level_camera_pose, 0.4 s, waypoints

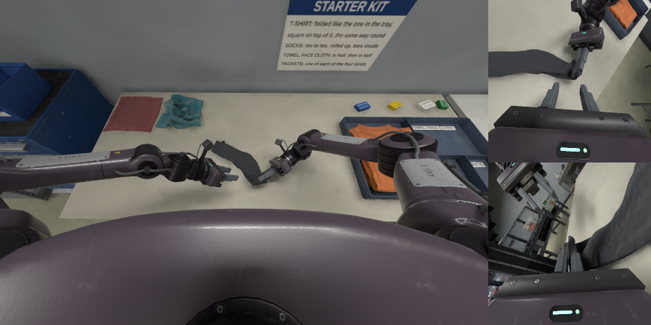R 70 645 252, -83 24 -50, -15 77 62, 5. L -48 565 236, 67 72 20, 58 -33 -74, 40. Base. Head 0 63. Camera 713, 0 89 45, 100 0 0
R518661313417524450485577562005 L488641309567572520558467426040 B500500500 E500500

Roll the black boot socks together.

R517660314418521447497591541000
